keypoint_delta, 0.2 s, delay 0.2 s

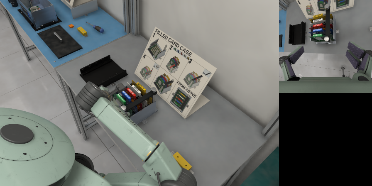R -96 738 576, 21 82 53, 59 33 -74, 120. Base. Camera 989, 0 76 65, 100 0 0

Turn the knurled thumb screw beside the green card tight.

done
